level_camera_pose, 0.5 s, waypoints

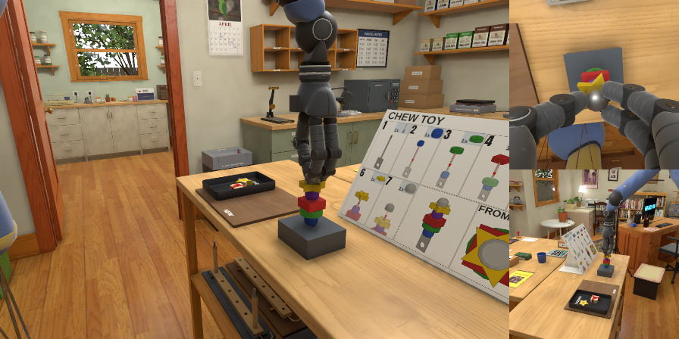R 115 188 635, 0 100 0, 30 0 -95, 15, tips 0 -19 176, 15 17 177, -15 19 178. Base. Camera 354, -1 28 96, 100 2 0
R529547409500600500530500405015t500500500i500500500m500500500 B500500500

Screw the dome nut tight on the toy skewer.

R529547409501600500435500424001t500518492i500486495m500484494
